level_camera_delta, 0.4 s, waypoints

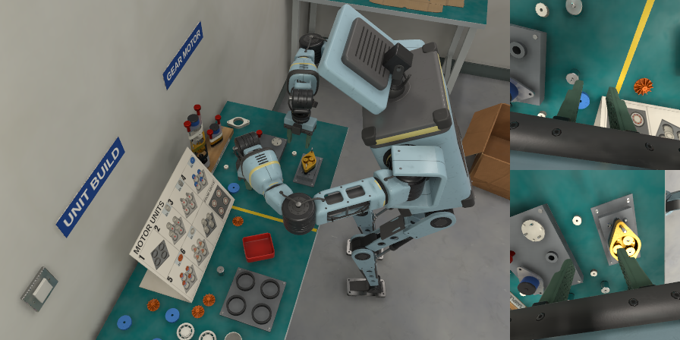R 115 1269 1105, -3 100 -7, 91 -1 -41, 61. L -67 1292 938, 0 100 0, -33 0 -94, 34. Base. Camera 1395, -3 79 61, 100 4 0

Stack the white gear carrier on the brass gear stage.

R430527569508517496493 L500500500 B500500500
